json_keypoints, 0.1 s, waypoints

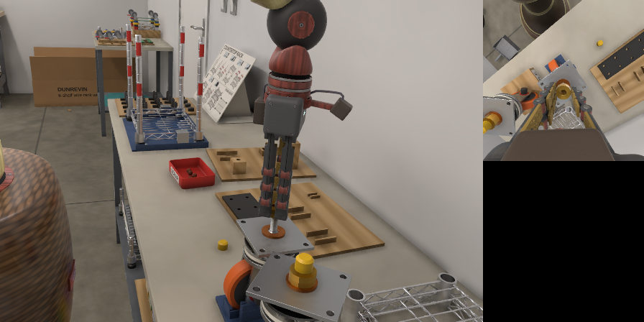R 538 -74 219, 0 1 -100, 43 90 1, 32. Base. Camera 338 -684 542, 20 90 -38, 98 -19 7
{"arm": {"points": [538.5, -74.2, 339.2, 527.3, -97.1, 219.1, 549.7, -50.0, 219.4]}, "base": [0.0, 0.0, 0.000]}

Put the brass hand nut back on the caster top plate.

{"arm": {"points": [539.0, -74.6, 337.8, 528.4, -94.5, 217.8, 548.1, -53.6, 217.9]}, "base": [0.6, 0.2, 0.000]}
